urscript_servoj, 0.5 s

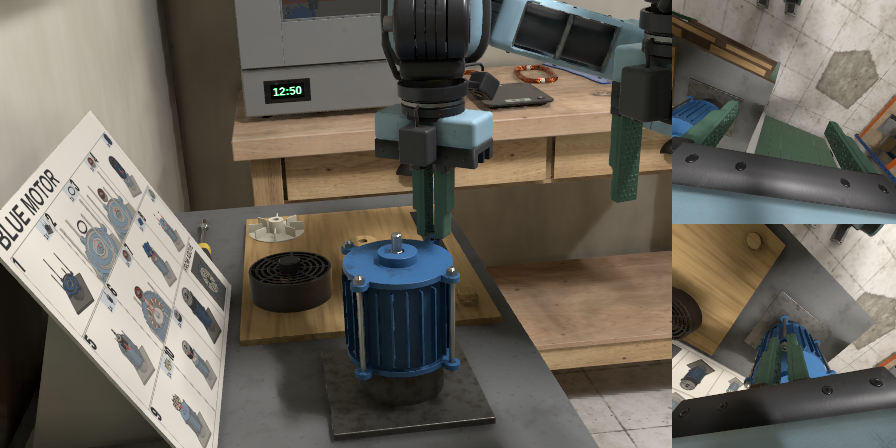R joints 139 25 -96 90 108 -92 24, 526 -98 168, 1 0 -100, -64 77 0, 9. L joints 143 36 -82 107 115 -105 76, 431 144 250, 0 0 -100, 0 100 0, 110. Torso joints 379. Base. Camera 837 624 479, -25 -90 -36, -95 29 -6
servoj([2.4270, 0.4285, -1.6817, 1.5631, 1.8841, -1.6037, 0.4240]) # right
rq_move(233) # right
servoj([2.4874, 0.6220, -1.4263, 1.8595, 2.0126, -1.8285, 1.3203]) # left
rq_move(0) # left
set_torso([0.379])
set_base([0.000, 0.000, 0.0000])

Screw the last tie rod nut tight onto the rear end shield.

servoj([2.5090, 0.4036, -1.7923, 1.5634, 1.9571, -1.5293, 1.5168]) # right
rq_move(240) # right
servoj([2.4898, 0.6220, -1.4247, 1.8598, 2.0143, -1.8297, 1.3215]) # left
